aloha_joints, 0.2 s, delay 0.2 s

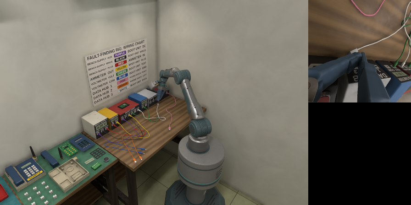R joints 30 45 70 19 77 -35, 614 -252 58, 1 36 -93, 2 93 36, 0. Torso joints 23. Base. Camera -512 1146 1087, 56 -66 -51, -77 -64 -1
[0.531, 0.780, 1.216, 0.329, 1.343, -0.617, 0.00, 0.023, 0.000, 0.000, 0.000]

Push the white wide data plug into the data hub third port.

[0.535, 0.762, 1.253, 0.345, 1.306, -0.565, 0.31, 0.023, 0.000, 0.000, 0.000]
